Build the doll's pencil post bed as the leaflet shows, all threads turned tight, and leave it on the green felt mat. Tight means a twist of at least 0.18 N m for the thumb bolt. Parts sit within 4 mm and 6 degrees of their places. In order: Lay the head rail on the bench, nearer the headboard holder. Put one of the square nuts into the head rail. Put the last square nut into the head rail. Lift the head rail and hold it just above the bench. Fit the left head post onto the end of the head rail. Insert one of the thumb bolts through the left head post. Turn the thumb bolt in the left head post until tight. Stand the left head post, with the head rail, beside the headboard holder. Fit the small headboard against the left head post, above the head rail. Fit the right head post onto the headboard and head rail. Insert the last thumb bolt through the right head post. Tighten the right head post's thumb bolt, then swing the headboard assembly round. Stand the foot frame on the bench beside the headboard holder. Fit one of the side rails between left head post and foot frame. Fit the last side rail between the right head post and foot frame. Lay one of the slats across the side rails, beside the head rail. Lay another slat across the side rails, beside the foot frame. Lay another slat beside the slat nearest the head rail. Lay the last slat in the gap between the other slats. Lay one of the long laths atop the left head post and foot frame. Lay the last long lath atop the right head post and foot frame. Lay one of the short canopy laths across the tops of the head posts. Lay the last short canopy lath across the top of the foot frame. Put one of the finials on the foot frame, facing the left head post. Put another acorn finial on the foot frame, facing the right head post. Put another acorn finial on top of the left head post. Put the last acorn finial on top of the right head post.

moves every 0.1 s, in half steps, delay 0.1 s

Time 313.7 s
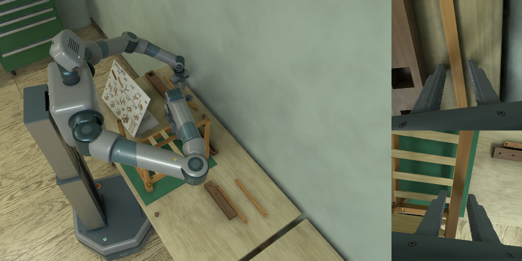C553 R477825487500600499556499417036e498769406 L473919645500600500579500561040e400806636

R496478498
hold
hold
R498498498 L498498498500500500460
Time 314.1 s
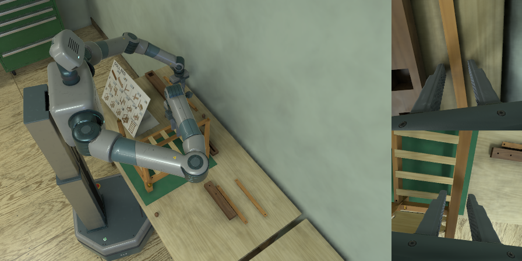C553 R477820487500600499556499417036e498766407 L473920645500600500579500561040e401807636

hold
hold
hold
hold
